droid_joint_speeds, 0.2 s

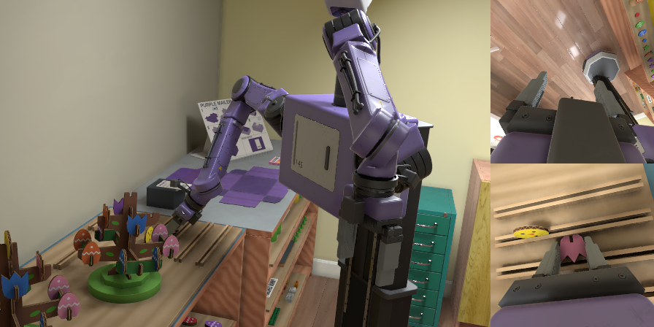R joints 44 101 78 125 -11 55 105, 313 -505 814, 44 -39 -81, -66 -75 0, 47. L joints 155 -14 -57 118 52 -75 -48, 333 483 1149, 0 0 -100, 0 -100 0, 94. Torso joints 816. Base. Camera 922 1194 1560, -44 -86 -27, -90 44 6

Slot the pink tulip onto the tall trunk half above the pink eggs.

[0.01, 0.05, 0.02, 0.05, 0.04, 0.00, -0.04, 0.60, 0.00, 0.00, 0.00, 0.00, 0.00, 0.00, 0.00, 0.00, 0.000, 0.000, 0.000, 0.00]
